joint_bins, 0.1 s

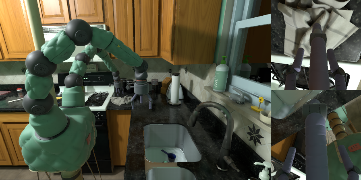R joints -27 24 25 85 -22 56 40, 494 23 485, 0 0 -100, 0 -100 0, 102. L joints 65 24 10 92 -21 22 -27, 272 724 334, 10 23 -97, 39 -90 -17, 55. Torso joints 381. Camera 483 -767 842, -3 95 -30, 100 2 -2

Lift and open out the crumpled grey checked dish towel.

128 128 128 128 128 128 128 255 129 129 128 127 129 128 127 138 128
